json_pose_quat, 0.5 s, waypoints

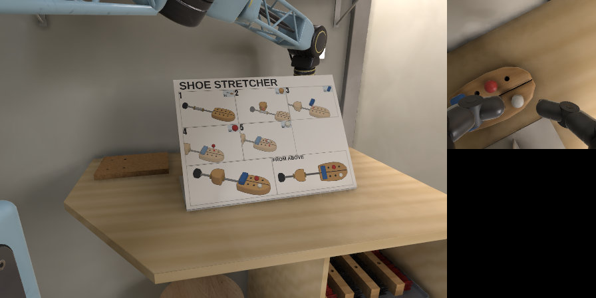R 956 -447 84, 23 -6 -97, -31 -95 -1, 37, tips 0 -32 159, 30 115 165, 0 28 160, -30 115 164. Base. Camera 68 -206 318, 95 1 -31, 0 -100 -1
{"arm": {"position": [0.956, -0.447, 0.084], "rotation": [0.012, 0.981, -0.154, 0.118], "gripper": 0.037, "thumb": [0.000, -0.032, 0.159], "index": [0.030, 0.115, 0.165], "middle": [0.000, 0.028, 0.160], "ring": [-0.030, 0.115, 0.164]}, "base": [0.000, 0.000, 0.000]}

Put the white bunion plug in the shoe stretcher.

{"arm": {"position": [0.998, -0.475, 0.132], "rotation": [0.003, 0.962, -0.160, 0.220], "gripper": 0.065, "thumb": [0.000, -0.046, 0.172], "index": [0.030, 0.124, 0.158], "middle": [0.000, 0.043, 0.172], "ring": [-0.030, 0.124, 0.157]}}
